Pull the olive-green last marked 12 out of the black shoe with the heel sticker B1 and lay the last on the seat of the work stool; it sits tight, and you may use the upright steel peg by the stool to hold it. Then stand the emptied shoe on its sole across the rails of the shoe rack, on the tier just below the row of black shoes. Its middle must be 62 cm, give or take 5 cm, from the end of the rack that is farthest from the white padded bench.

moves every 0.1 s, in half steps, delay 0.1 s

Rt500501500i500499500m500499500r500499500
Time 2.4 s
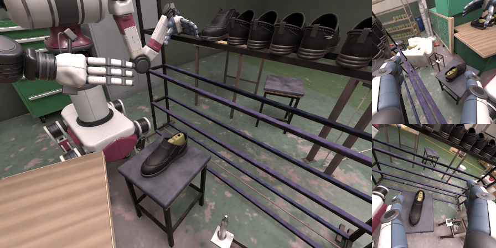C536 R451550375571541557570460441126t500425645i523574647m500574647r477574647e343486326 L497543480523538410405528488126t500576645i523426647m500426647r477426647e436580508

Rt500509500i500491500m500491500r500491500 L487498491495502504500e482500509
Rt500512500i500488500m500488500r500488500 L467496476486506513500e454500523
Rt500511499i500489499m500489499r500489499 L461492454483512516500e445496536
Rt500505501i500499500m500499500r500499500 L466486432484518517500e461490549
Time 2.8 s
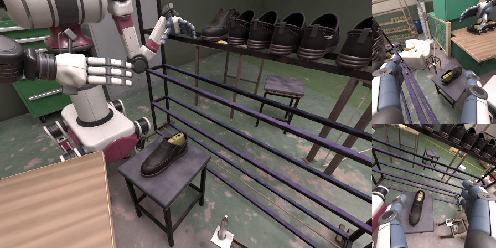C536 R451550375571541557570460441109t500435645i523562647m500562647r477562647e343486326 L491542475516532407403520490126t500576645i523426647m500426647r477426647e429580512

Rt500516503i500493502m500493502r500493502 L477482415487522516500e490488549
Rt500500499i500498500m500498500r500498500 L488482406491520513500e521496516
Rt500499498 L501490403494512515500e537504477
Rt500499499 L514500404498504517500e537508456
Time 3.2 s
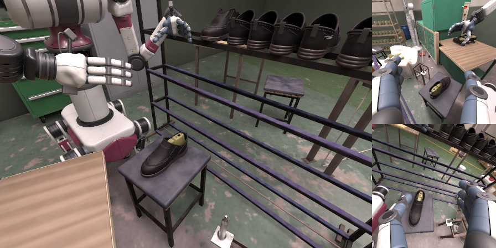C536 R451550375571541557570460441100t500440646i523558647m500558647r477558647e343486326 L488539455500527404400508503126t500576645i523426647m500426647r477426647e432579516

Rt500518501i500491501m500491501r500491501 L525514409502492517500e522512441
Rt500499500i500501500m500501500r500501500 L530526417507478517500e501512428
Rt500496499 L534536423511468517500e483512433
L537546429514462516500
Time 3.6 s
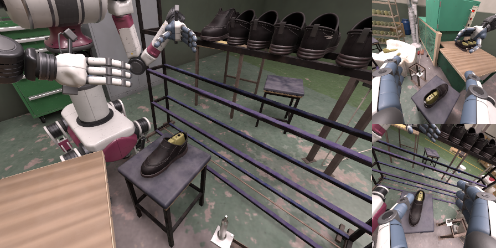C536 R451550375571541557570460441099t500442646i523558647m500558647r477558647e343486326 L495545435511533406401494486126t500576645i523426647m500426647r477426647e433581503

Ri500502499m500502499r500502499 L542554436514464516500e474504425
L547558441511470517500e473500396
L550562440508478520500e477492384
L550566440504482522500e486486398
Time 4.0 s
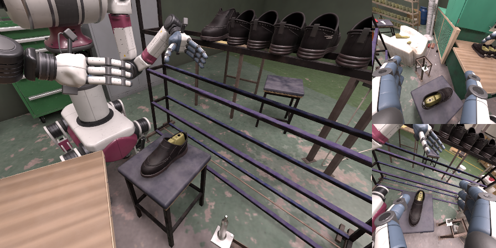C536 R451550375571541557570460441102t500439645i523559647m500559647r477559647e343486326 L505558422523541412407481467126t500576645i523426647m500426647r477426647e428581483

L549568445502486522500e496486426
L550570447500486521500
L549570449498486521500
L547570453498488521500
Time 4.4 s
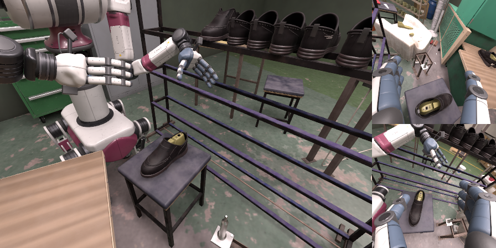C536 R451550375571541557570460441102t500439645i523559647m500559647r477559647e343486326 L515573411524544413415466459126t500576645i523426647m500426647r477426647e428578471

L551570455498488521500
L553570455498488521500
L554570458498486521500e532482460
L557568460500484522500
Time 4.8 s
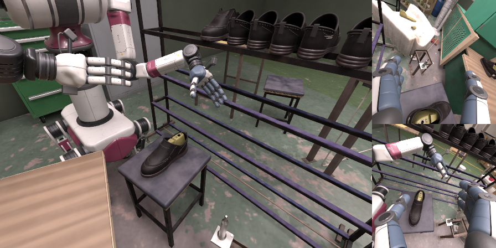C536 R451550375571541557570460441102t500439645i523559647m500559647r477559647e343486326 L525587403523546414424453455126t500576645i523426647m500426647r477426647e434575464

L560568459500482525500
L564568464499480527500
L563564465498474530500e548466451
L559560465496468534500e543462448
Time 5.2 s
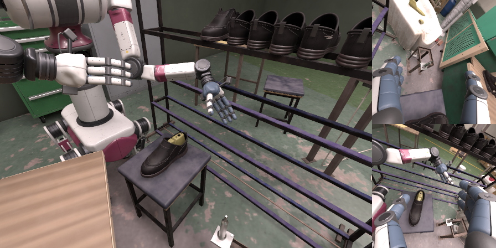C536 R451550375571541557570460441103t500439645i523559647m500559647r477559647e343486326 L538601395526549417443438446126t500576645i523426647m500426647r477426647e445570456

L553556467495464536500
L552552473492460537500
L551548477488452541500
L547544479484446548500
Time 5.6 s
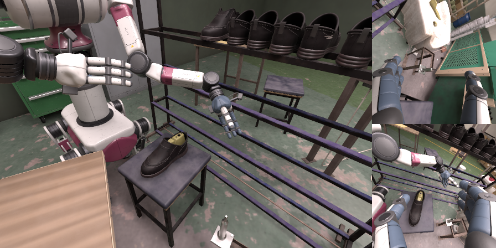C536 R451550375571541557570460441103t500439645i523559647m500559647r477559647e343486326 L549613388535552422480423440126t500576645i523426647m500426647r477426647e454563449

L541540483478442550500
L537534486476440551500
L531528489473438551500
L526522493470438552500
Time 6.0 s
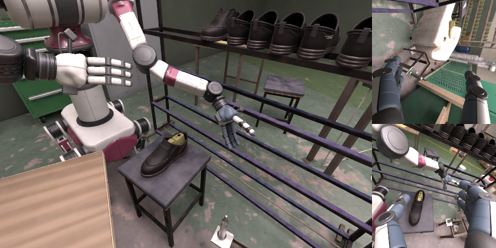C536 R451550375571541557570460441103t500439645i523559647m500559647r477559647e343486326 L558621385549554431542417464126t500576645i523426647m500426647r477426647e460556444

L521520500468440553500
L519518503463438553500
L515514506460436556500
L511512506459438557500
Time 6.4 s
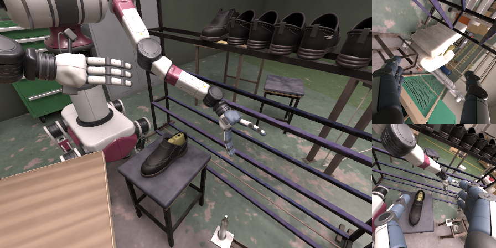C536 R451550375571541557570460441103t500439645i523559647m500559647r477559647e343486326 L562625386555557439575434507126t500576645i523426647m500426647r477426647e465550441

R506512505499502506500 L507508508456442558500
R512534515495504513500 L505506512454442557500e513478489
R517548523495506518500 L501506514454444557500
R521552525496508520500 L496506516454446557500
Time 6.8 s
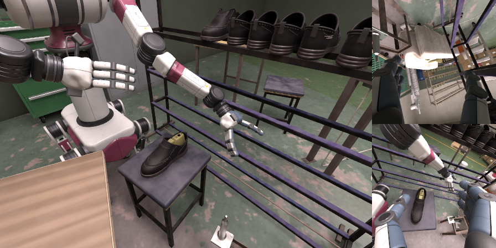C536 R453557378569548555572465440103t500439645i523559646m500559646r477559646e349485327 L563626389556560443580481557126t500576645i523426647m500426647r477426647e468545438

R521554525495508522500 L491502518455446560500
R521554525492506523500 L487502520454448562500
R521554525492506523500 L480500521456450563500
R521554525493508521500 L476498524458452562500
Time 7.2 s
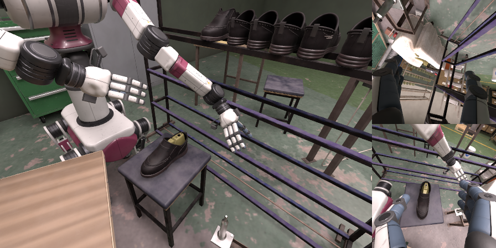C536 R458569383562561549574475437103t500439645i523559646m500559646r477559646e365483330 L560627393550565442547536581126t500576645i523426647m500426647r477426647e471537434

R521554525493508521500 L469494524461454561500e509460482
R521554525493508521500 L464494526465456558500
R521554525493508521500 L457492525469460558500
R521554525492506523500 L452488527471462559500
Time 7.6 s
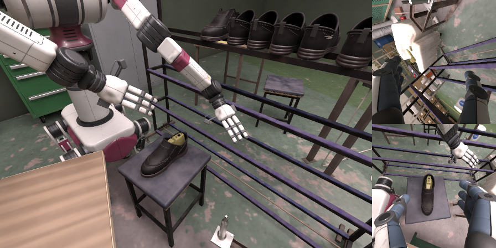C536 R462581388554572543573484434103t500439645i523559646m500559646r477559646e382482338 L552626398540568439497567574126t500576645i523426647m500426647r477426647e473528431

R521554525492506523500 L445484528474464559500
R523552526493508521500 L438480528479466557500
R521554525493508521500 L436478527483468554500
R522554523493508521500 L434476526486472552500e507452490
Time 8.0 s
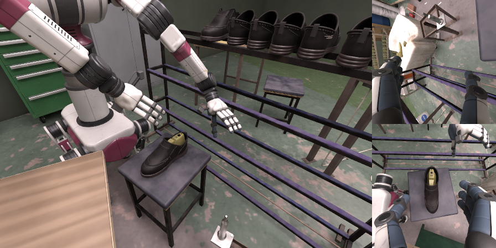C536 R467595394542583536572494430103t500439645i523559646m500559646r477559646e400481352 L537621404525572436445566552126t500576645i523426647m500426647r477426647e476516428

R522552523493506521500 L432476530490476549500
R518548521494506520500 L429472528491478547500
R512532515495504513500 L427470527491480547500
R505514507497502505500 L426470529495484545500
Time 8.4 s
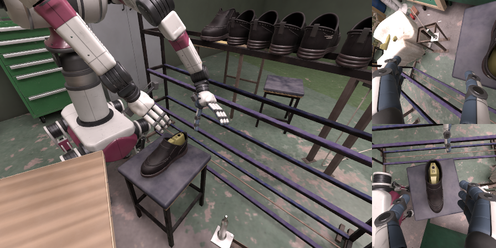C536 R470603397533589532570500428103t500439645i523559646m500559646r477559646e413483369 L522616409512574434421548538126t500576645i523426647m500426647r477426647e478506427

L424470528496486543500e506460501
L424468528496488543500e505466503
L426468529496490541500
L426468529497492539500
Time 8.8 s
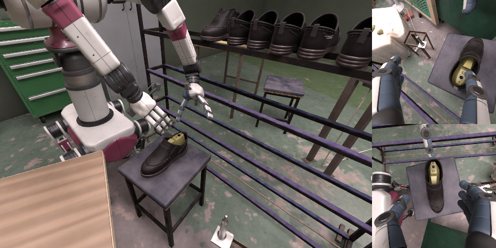C536 R471604398533589532569500428103t500439645i523559646m500559646r477559646e413483370 L505609415496573432406521528126t500576645i523426647m500426647r477426647e479498427

R500500500 L433472524498494535500
L447476519498498530500
L467484515499500520500
L489494508
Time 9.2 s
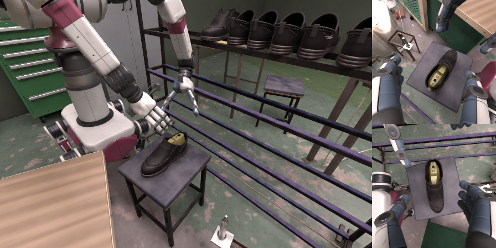C536 R471604398533589532569500428103t500439645i523559646m500559646r477559646e413483369 L493604419483570430403501525126t500576645i523426647m500426647r477426647e481493429

hold
L502500501
L502500501500500500500
Li500498499r500498499
Li500490495r500490495
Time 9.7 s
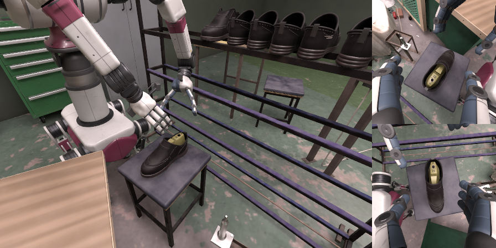C536 R471604398533589532569500428103t500439645i523559646m500559646r477559646e413483369 L493604419482569430403500525126t500576645i523426646m500426647r477426646e481493429

Li500486493r500486493
Li500480489r500480489
Li500485491r500485491
Li500487491r500487491
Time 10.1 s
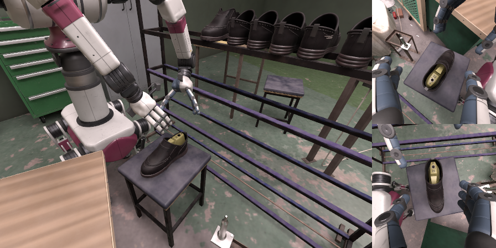C536 R471604398533589532569500428103t500439645i523559646m500559646r477559646e413483369 L493604419482569430403500525126t500576645i523406636m500426647r477406636e481493429

Li500491493r500491493
hold
Lr500497497
R499508502e504506497 L499508502e510502503
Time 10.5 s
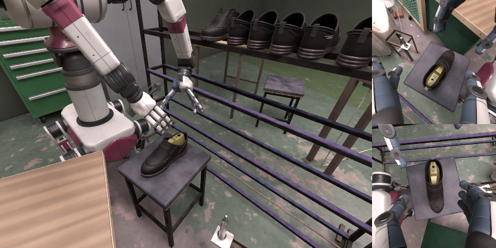C536 R471604398533589532569500428103t500439645i523559646m500559646r477559646e413483369 L493604419482569430403500525126t500576645i523398630m500426647r477398630e481493429

R498524504502500501500e507522488 L498524504502500501500e530510511
R496542503e510540476 L496542503503500504500r500497497e548522516
R498554499501500503500e514552469 L498554499r500497497e555532515
R500558500e515556467 L499556502r500497497e556542514
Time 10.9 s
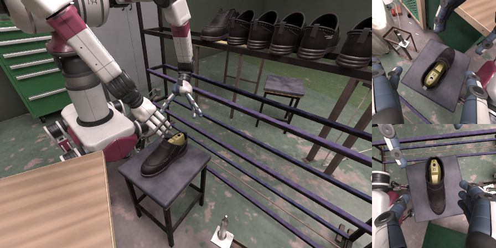C536 R470612398532589532569502428103t500439645i523559646m500559646r477559646e415491365 L492613420481570431403498525126t500576645i523398630m500426647r477400632e490498432

R501550503e516550470 L499550502e550540508
R500542500e517540473 L500542500500500500500e543536504
R500536500e517536473 L500536500r500497498e539532503
R501534498e517534473 L501534498e541532504
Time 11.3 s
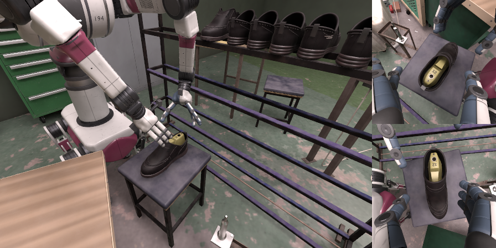C536 R470622398532589532569502428103t500439645i523559646m500559646r477559646e419501359 L492623420482570431403498524126t500576645i523398630m500426647r477400632e500507433

R502530496e517530473 L504530497r500497497e545528508
R504518497498500499500e517520475 L505518496498500499500e545518510
R505502496497500496500e509502487 L505502496496500498500e533502519
R502494496e501494498 L502494496e518494518
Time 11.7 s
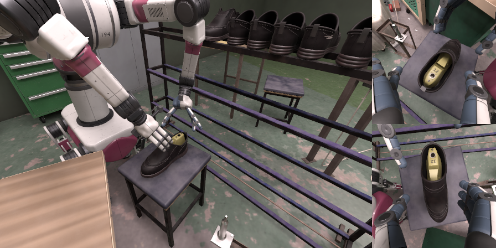C536 R471627397533589532569500428103t500439645i523559646m500559646r477559646e422505354 L493627419482570431403499524126t500576645i523398630m500426647r477398629e509511435

Re499496502 L500494500498500499500
hold
hold
hold
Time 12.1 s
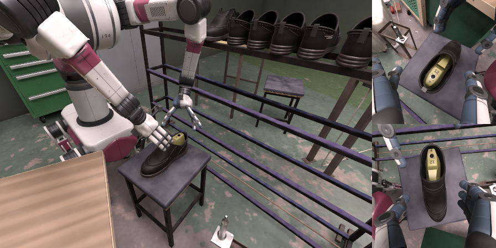C536 R471626397533589531569500428103t500439645i523559646m500559646r477559646e422504354 L493626419482570430403500524126t500576645i523398630m500426647r477397629e509510436

hold
Re497506494
Re495510488
Re493508487
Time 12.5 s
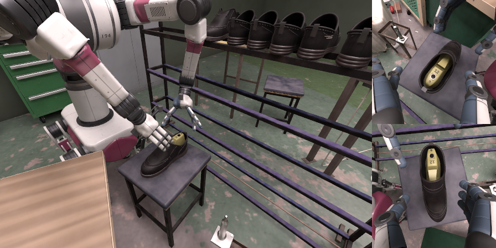C536 R471626397533589531569500428103t500439645i523559646m500559646r477559646e422505353 L493626419482569430403500524126t500576645i523398630m500426647r477397629e509510436

Re493510487
Re490512484
Re487518477
R502500501e482524470
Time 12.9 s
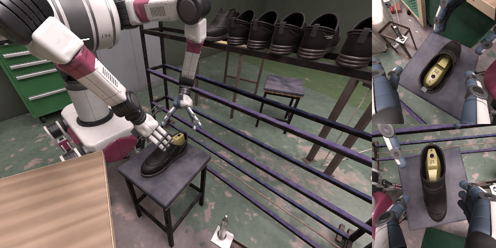C536 R471626397533589531569500428103t500439645i523559646m500559646r477559646e419508349 L493626419482569430403500524126t500576645i523398630m500426647r477397629e509510436

Re475534462
Re464548452
R498510499e465560455 Lt500493500m500507500
R499534502499500502500e487558482 Lt500488500m500512500
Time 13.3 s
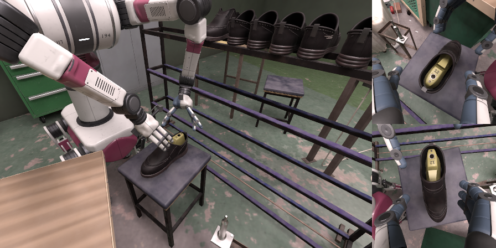C536 R471627398533589531569500428103t500439645i523559646m500559646r477559646e413517341 L493626419482569430403500524126t500574645i523398630m500428647r477397629e509510436

R501554507498500504500e507552508 Lt500489500m500511500
R503564508495500504500e514552521 Lt500491499m500511499
R503564508 Lt500493500m500511500
R502562505496500503500 Lt500494500m500511500
